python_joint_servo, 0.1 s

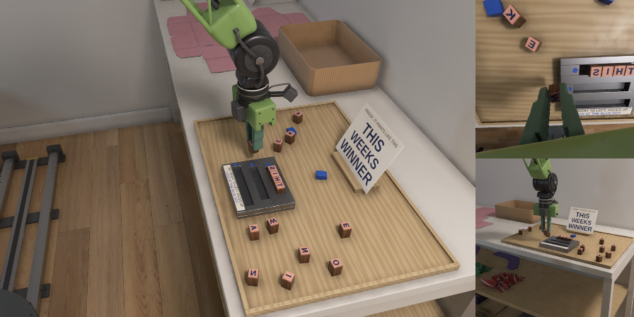R joints -4 43 100 0 34 -11, 887 62 58, 5 0 -100, 27 -96 1, 17. Torso joints 607. Camera 725 -653 651, 13 75 -65, 98 -17 -1
arm.servo_j([-0.075, 0.751, 1.749, 0.001, 0.592, -0.198])
arm.gripper.move(0.017)
torso.move(0.607)

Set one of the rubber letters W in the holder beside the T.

arm.servo_j([-0.043, 0.744, 1.766, -0.002, 0.570, -0.542])
arm.gripper.move(0.011)
